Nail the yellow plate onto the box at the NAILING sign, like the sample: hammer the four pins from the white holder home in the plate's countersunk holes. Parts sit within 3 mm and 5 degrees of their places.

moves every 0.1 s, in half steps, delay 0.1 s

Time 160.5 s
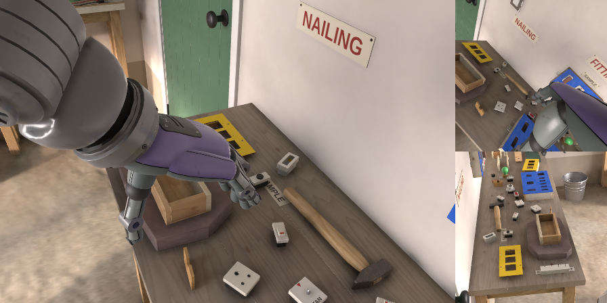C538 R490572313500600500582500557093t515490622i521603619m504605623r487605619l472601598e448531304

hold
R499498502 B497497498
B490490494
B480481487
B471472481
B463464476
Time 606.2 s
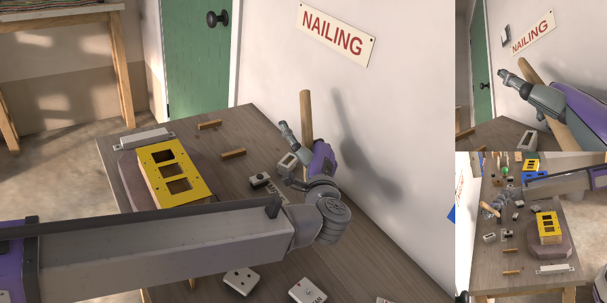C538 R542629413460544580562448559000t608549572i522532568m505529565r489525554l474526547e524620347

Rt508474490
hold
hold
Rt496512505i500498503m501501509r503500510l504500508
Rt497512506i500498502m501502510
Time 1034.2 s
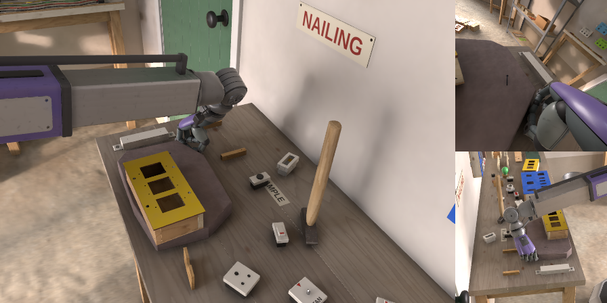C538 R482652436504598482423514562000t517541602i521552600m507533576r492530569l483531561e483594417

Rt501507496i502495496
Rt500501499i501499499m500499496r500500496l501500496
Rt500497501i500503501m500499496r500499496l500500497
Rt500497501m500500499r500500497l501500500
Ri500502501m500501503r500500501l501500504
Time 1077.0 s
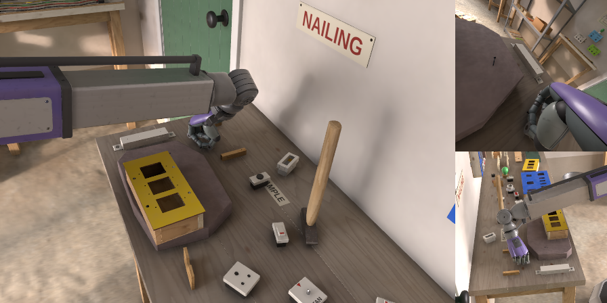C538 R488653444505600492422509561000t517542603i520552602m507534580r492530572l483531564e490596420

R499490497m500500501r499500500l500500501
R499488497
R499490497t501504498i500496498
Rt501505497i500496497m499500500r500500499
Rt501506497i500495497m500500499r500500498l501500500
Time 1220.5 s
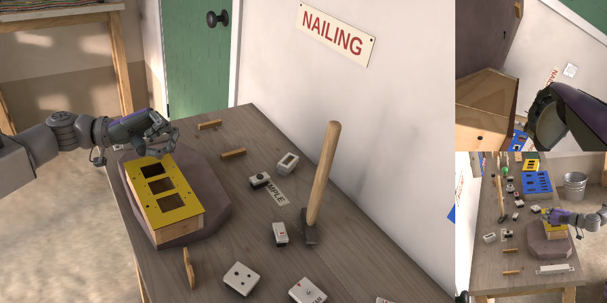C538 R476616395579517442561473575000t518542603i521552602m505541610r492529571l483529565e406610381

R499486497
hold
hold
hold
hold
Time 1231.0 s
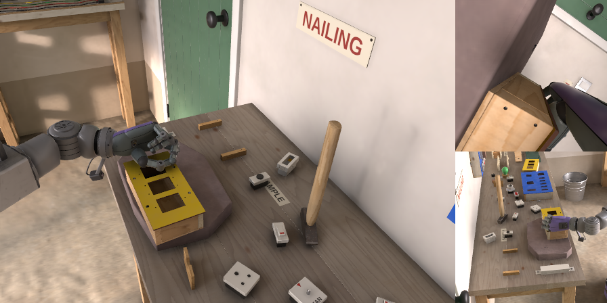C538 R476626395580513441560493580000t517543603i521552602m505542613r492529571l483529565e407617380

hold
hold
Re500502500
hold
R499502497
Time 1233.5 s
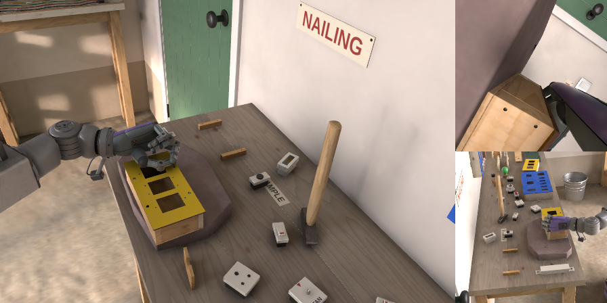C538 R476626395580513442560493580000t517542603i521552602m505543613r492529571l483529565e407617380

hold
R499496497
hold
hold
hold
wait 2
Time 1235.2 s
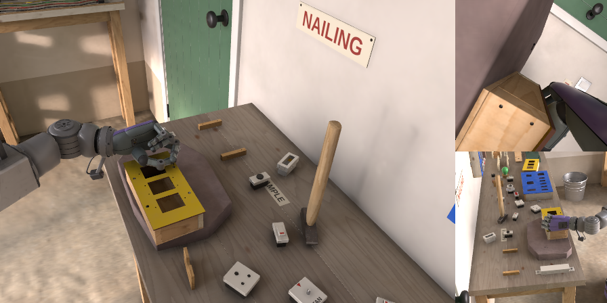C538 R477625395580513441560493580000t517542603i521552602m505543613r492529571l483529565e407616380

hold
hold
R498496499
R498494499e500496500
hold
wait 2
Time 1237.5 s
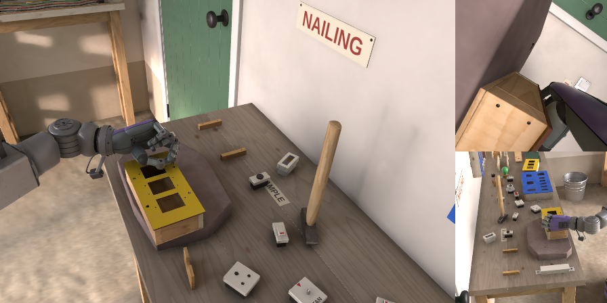C538 R476624395580513442560493580000t518543603i521552602m506540610r492529571l483529565e407616380

Rm499504504
Rm499503504
Rm500501503
Rm500498501
Rm501497498
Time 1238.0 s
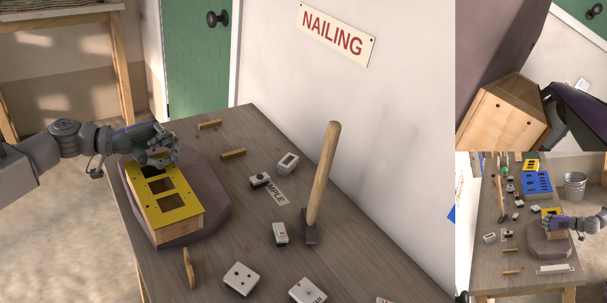C538 R476624395580513442560493580000t518543603i521552602m505544615r492529571l483529565e407616380

Rm501495495
hold
hold
hold
hold
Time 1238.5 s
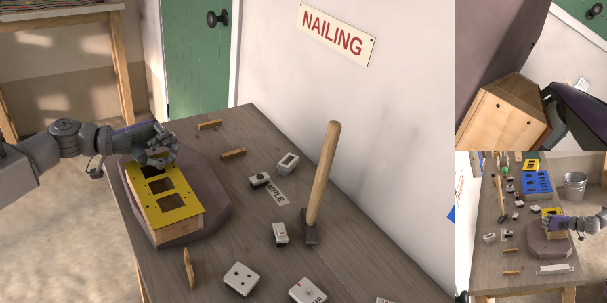C538 R476624395580513442560493580000t518542603i521552602m505540612r492529571l483529565e407616380

Rm500502501
Rm500503502
Rm499504502
Rm500503502
hold
Rm500499500
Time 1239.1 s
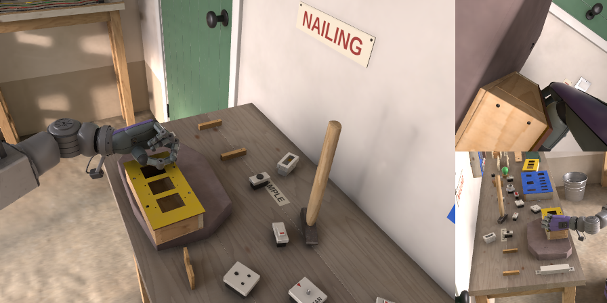C538 R476624395580513442560493580000t518542603i521552602m505543613r492529571l483529565e407616380

Rm500497499
hold
hold
Rm500501499
Rm500502499
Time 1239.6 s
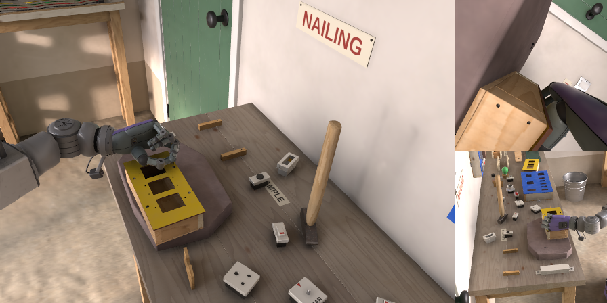C538 R476624395580513442560493580000t518542603i521552602m505542613r492529571l483529565e407616380

Rm500503499
hold
Rm500501500
Rm500499501
hold
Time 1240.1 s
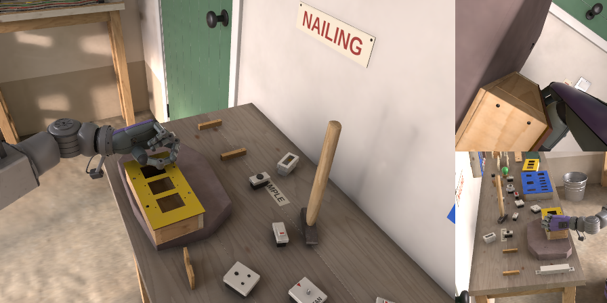C538 R476624395580513442560493580000t518542603i521552602m505544612r492529571l483529565e407616380

hold
hold
hold
hold
hold
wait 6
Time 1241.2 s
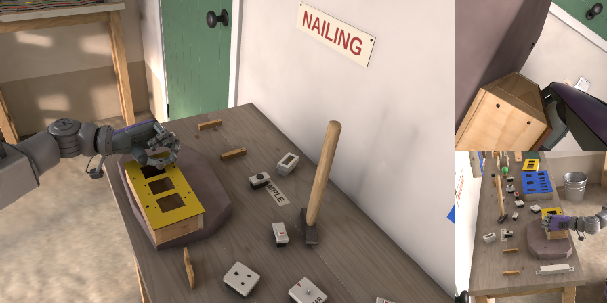C538 R476624395580513442560493580000t518542603i521552602m505543613r492529571l483529565e407616380

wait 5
Rm500496497
Rm501495495
Rm501494494
Rm501495495
Rm500497497
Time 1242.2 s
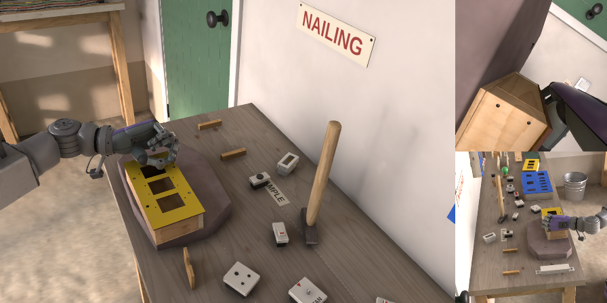C538 R476624395580513442560493580000t518542603i521552602m505540610r492529571l483529565e407616380

Rm500501501
hold
hold
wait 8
Rm499503503
hold
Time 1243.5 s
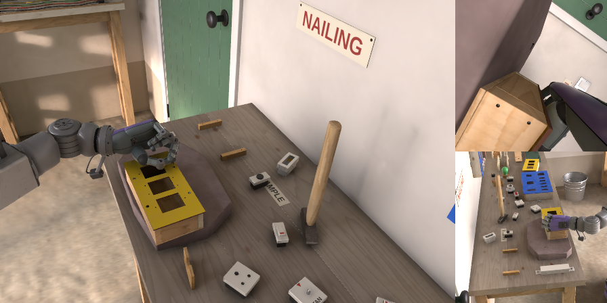C538 R476624395580513442560493580000t518542603i521552602m506539609r492529571l483529565e407616380

hold
Rm499503503
Rm499504503
Rm499503503
hold
hold
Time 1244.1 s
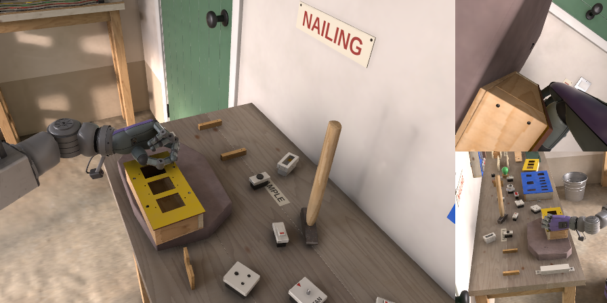C538 R476624395580513442560493580000t518543603i521552602m504545615r492529571l483529565e407616380

hold
hold
hold
hold
Rm501497497
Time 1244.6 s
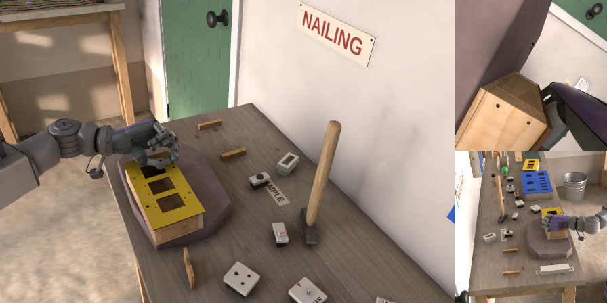C538 R476624395580513442560493580000t518543603i521552602m504545615r492529571l483529565e407616380

hold
hold
hold
Rm500498498
Rm501497498
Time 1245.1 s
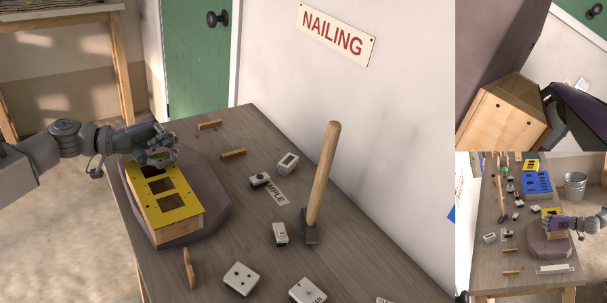C538 R476624395580513442560493580000t518543603i521552602m505543613r492529571l483529565e407616380

hold
Rm500500501
Rm500502502
Rm499504503
Rm500504502
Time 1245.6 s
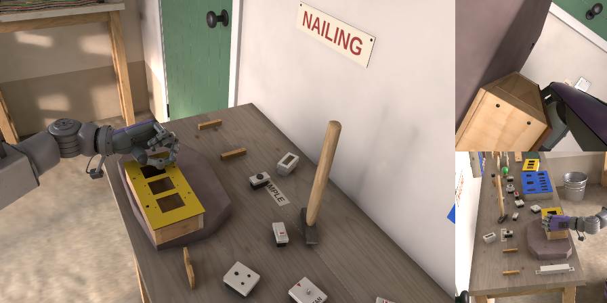C538 R476624395580513442560493580000t518542603i521552602m505542613r492529571l483529565e407616380

Rm500503501
Rm500501499
hold
hold
hold
hold
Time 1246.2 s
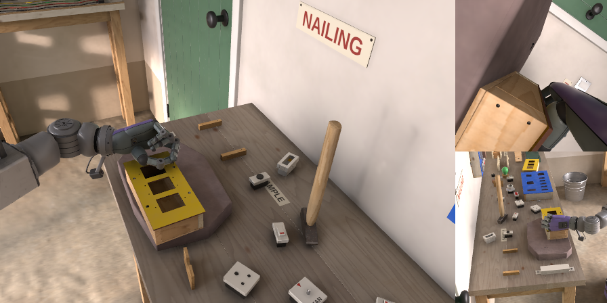C538 R476624395580513442560493580000t518543603i521552602m505545613r492529571l483529565e407616380

Rm500496499
Rm500494499
Rm500494499
Rm500495499
Rm500498499
Rm500501499
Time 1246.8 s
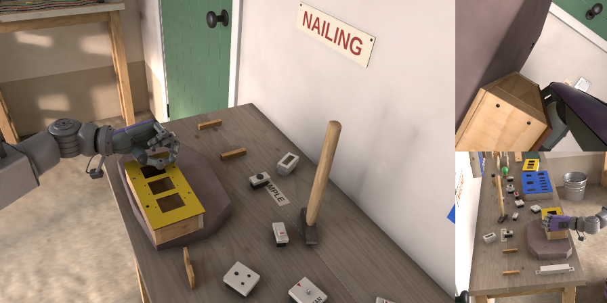C538 R476624395580513442560493580000t518542603i521552602m505539613r492529571l483529565e407616380

hold
hold
hold
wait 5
R499492497
R499486497
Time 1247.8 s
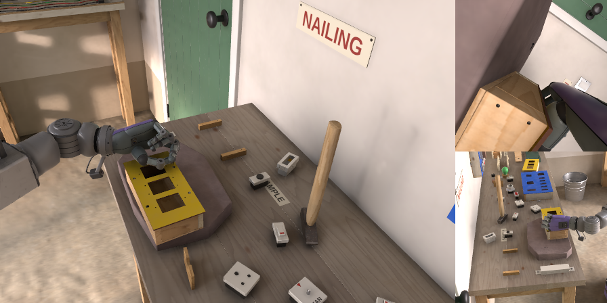C538 R476624395580513442560493580000t518542603i521552602m505540612r492529571l483529565e407616380

R499482497
R499484497
hold
R501494498
hold
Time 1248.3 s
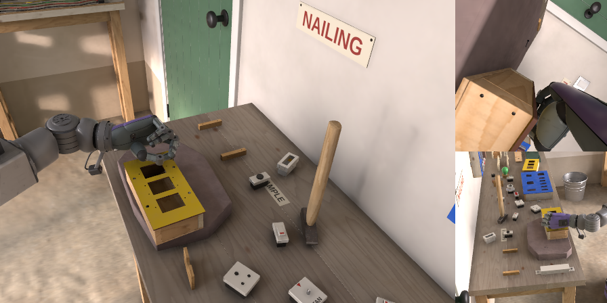C538 R476621395580513442560493580000t518542603i521552602m505540612r492529571l483529565e407613380

hold
hold
R499500497
R499504497
R499506497
R499506497
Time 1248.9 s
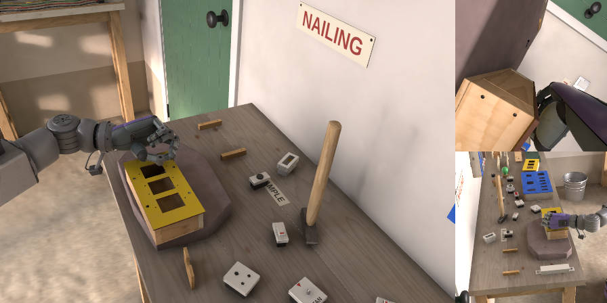C538 R477622395580513442560493580000t518542603i521552602m505540612r492529571l483529565e407613380

hold
hold
hold
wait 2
R499522497
R498538499
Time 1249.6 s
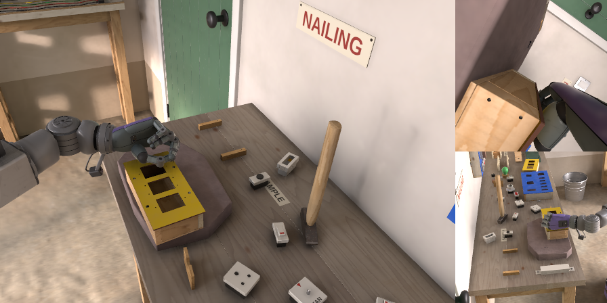C538 R476623395580513442560493580000t518542603i521552602m505540612r492529571l483529565e407614380

R498524499
R499498497m500503501
R501494498m500507504
Rm499509505
Rm499510505
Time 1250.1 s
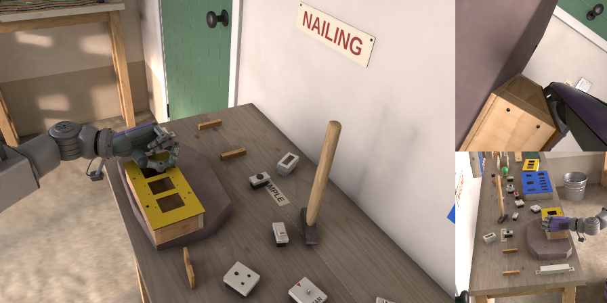C538 R476626395580513441560493580000t518543603i521552602m505542612r492529571l483529565e407617380

Rm499506504
Rm500498500
Rm501494497
Rm501493496
R499492497m501492495
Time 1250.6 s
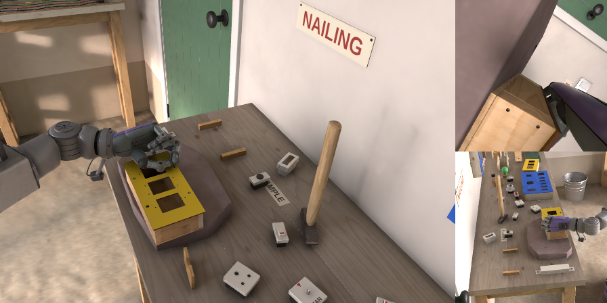C538 R476626395580513442560493580000t518543603i521552602m505547616r492529571l483529565e407617380

R499482497
R501468498
R502454501502500501500m500499499
R505454503506498509500m500502500
R512462508511496519500m500504501
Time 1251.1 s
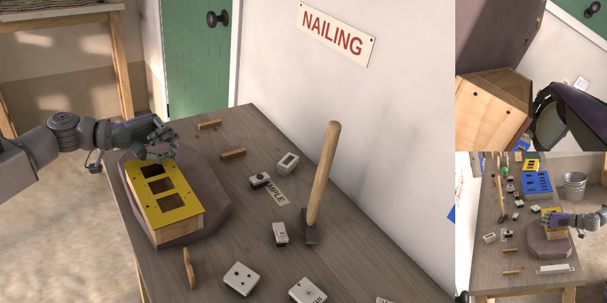C538 R477619395580514442560493580000t518542603i521552602m505541612r492529571l483529565e407612380

R518476512515496529500m500503501
R520484513515494532500m500501501
R513490509510496521500m500499500
hold
hold
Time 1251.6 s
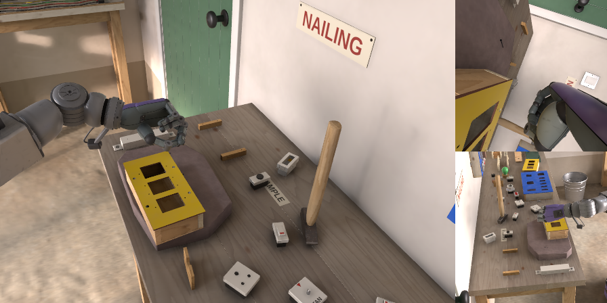C538 R480616398577536447558496581000t517541603i521551602m505543613r492529571l483529565e412599380

hold
hold
R504496501504500505500
R507494504507498512500
R512490508510496521500
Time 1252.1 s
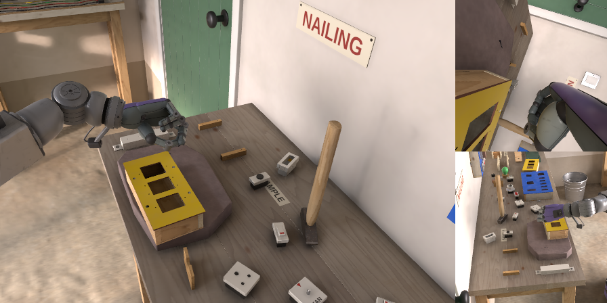C538 R481616398576538447558497581000t517541603i521551602m505543613r492529571l483529565e413598380

R515488510512494525500
R518488512516494527500
R520488513516494527500
R515490510513496523500
R511492505510496518500
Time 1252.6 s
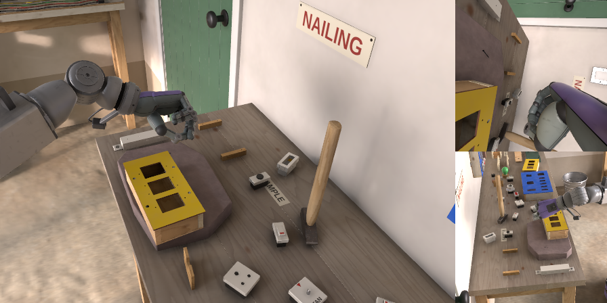C538 R484614402568559456555500584000t517541603i521551602m505543613r492529571l483529565e421588380

R504494501
hold
R498498499
hold
hold
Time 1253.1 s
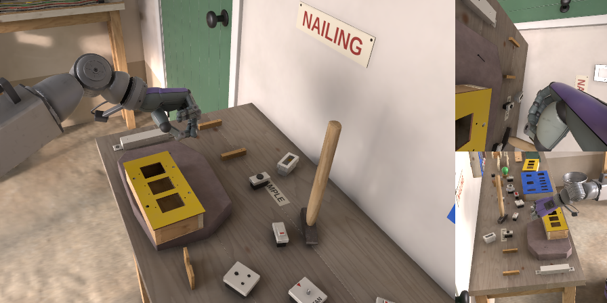C538 R485614403565564459554500584000t517541603i521551602m505543613r492529571l483529565e425584380

hold
hold
hold
hold
hold
